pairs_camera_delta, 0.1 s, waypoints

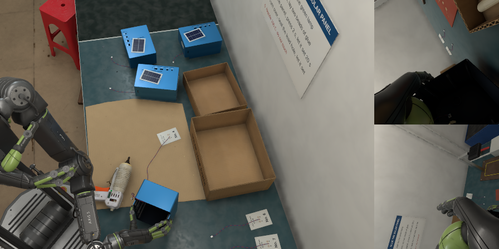R -283 49 738, 69 -66 29, 67 74 8, 96, tips 15 -12 123, 21 106 124, 4 106 125, -13 107 122, -28 104 102. L -123 317 1226, 37 -70 62, -92 -35 15, 96, tips 16 25 117, 22 -117 118, 5 -117 120, -12 -117 115, -29 -107 101. Camera 2083, 4 -49 -87

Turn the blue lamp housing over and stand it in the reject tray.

R: position x=+1 y=+0 z=+0 | L: position x=+0 y=+0 z=+0 rotation rx=+0.1 ry=+0.1 rz=-0.3 thumb thumb_x=-4 thumb_y=-18 thumb_z=+6 index index_x=-1 index_y=+18 index_z=+7 middle middle_x=-1 middle_y=+10 middle_z=+2 ring ring_x=+1 ring_y=+4 ring_z=+1 little little_x=+0 little_y=+0 little_z=+0
